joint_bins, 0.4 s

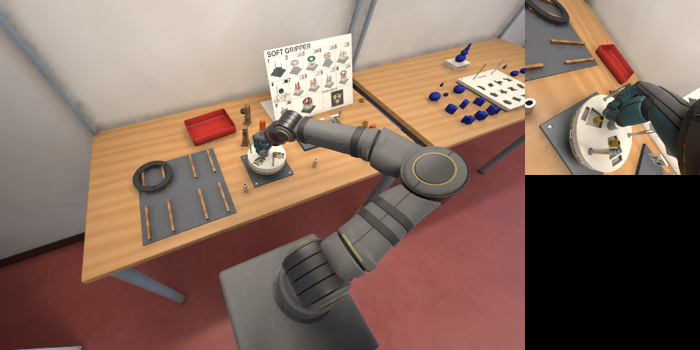R joints 88 59 90 121 -78 39 24, 482 -58 100, 1 0 -100, 97 25 0, 0, tips 11 41 102, 18 42 104, 3 42 103. Torso joints 523. Base. Camera 8 130 662, 55 -22 -80, -38 -93 0

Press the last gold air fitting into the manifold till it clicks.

160 146 158 116 156 160 81 69 127 112 132 128 139 131 128 136 130 129 128 128 128
